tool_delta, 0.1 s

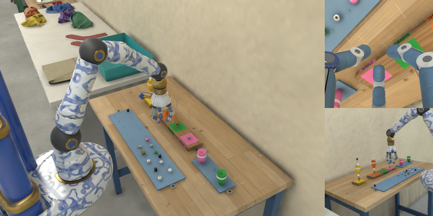R -45 861 1164, 1 100 1, 71 -1 70, 26, tips 0 -21 147, 18 10 147, -18 11 147. Base. Camera 979, -3 57 82, 100 5 0

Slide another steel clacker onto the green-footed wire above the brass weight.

R507455519501500488499t500500500i500500500m500500500 B500500500
